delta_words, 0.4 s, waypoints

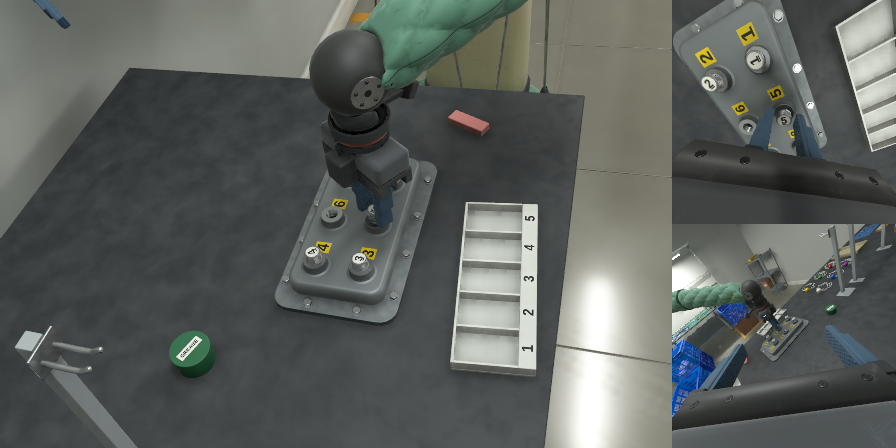R -384 433 846, 62 27 -74, -79 27 -56, 110. L -51 651 608, 0 100 0, 60 0 -80, 29. Camera 718, -11 74 67, 99 15 0

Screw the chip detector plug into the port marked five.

R right 0 tipaway 0 L down 1 ccw 41
